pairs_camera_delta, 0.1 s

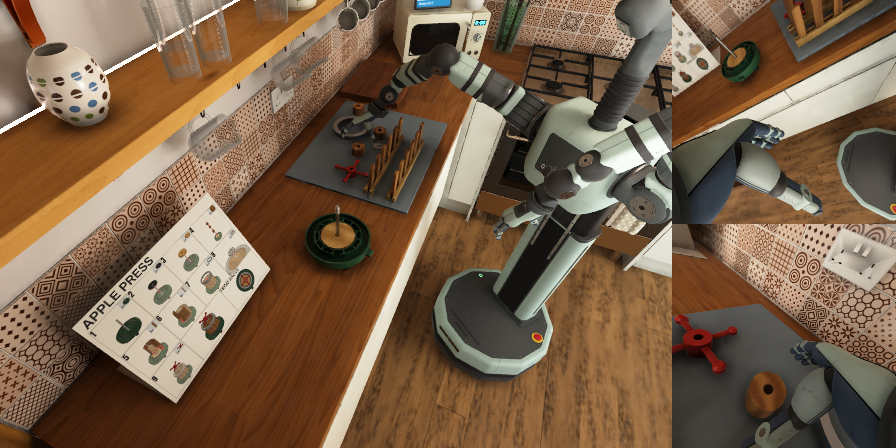R 87 -321 1450, -5 90 43, -98 -12 13, 81, tips 13 -24 95, 18 103 96, 4 104 96, -11 104 93. L 496 8 1029, 39 51 77, 92 -21 -32, 81, tips 13 10 103, 18 -89 104, 3 -89 105, -11 -90 102. Base. Camera 941, -1 -66 -75

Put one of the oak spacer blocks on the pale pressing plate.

R: position x=+0 y=+0 z=+0 thumb thumb_x=+0 thumb_y=+1 thumb_z=+1 index index_x=+0 index_y=-2 index_z=+2 middle middle_x=+0 middle_y=-1 middle_z=+1 ring ring_x=+0 ring_y=-3 ring_z=+1 | L: position x=+0 y=+0 z=+0 rotation rx=+0.0 ry=+0.0 rz=+0.0 | base forward=+0 left=+0 turn_left=+0.0
